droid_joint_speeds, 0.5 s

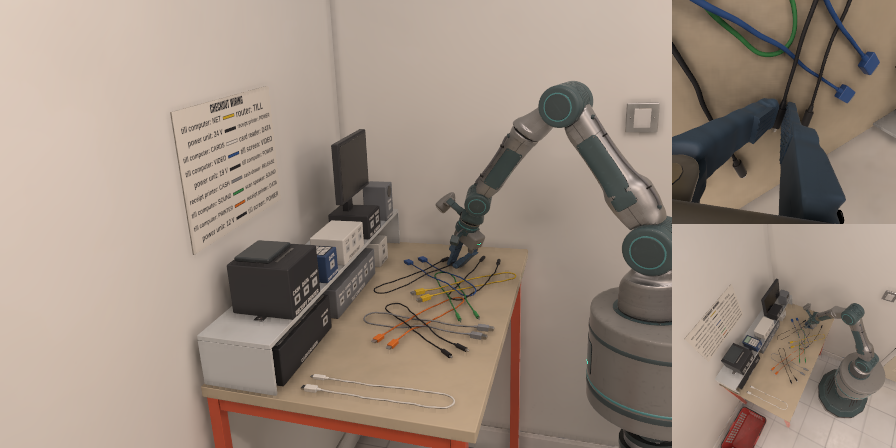R joints 14 29 115 -27 12 128, 595 -164 831, 38 -19 -90, 81 -40 43, 9. Torso joints 79. Base. Camera 8 1621 1594, 46 -83 -31, -88 -46 -8

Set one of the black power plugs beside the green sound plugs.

[0.00, -0.05, -0.01, 0.15, 0.06, -0.15, 0.92, 0.000, 0.000, 0.000, 0.000]
